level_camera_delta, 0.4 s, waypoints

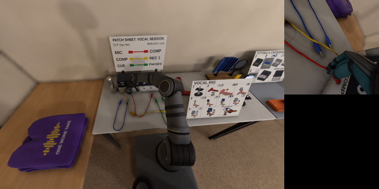R -101 659 529, 24 95 19, -96 26 -8, 0, tips 11 37 103, 18 41 104, 4 48 104. Base. Head -5 52. Camera 700, 0 79 62, 100 0 0

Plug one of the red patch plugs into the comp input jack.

R499495498501500500537t502473501i499519501m500513501 B500500500
